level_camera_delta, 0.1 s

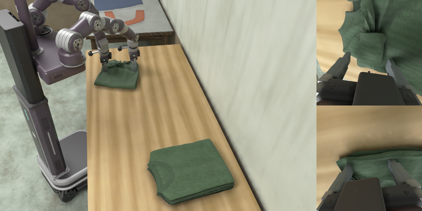R -134 1134 1685, 0 100 -1, 20 -1 -98, 93. L -318 1115 1660, -2 94 33, 2 33 -94, 93. Base. Camera 1955, 3 67 75, 100 -4 0

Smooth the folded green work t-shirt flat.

R500502499500500500500 L500501516501500500499
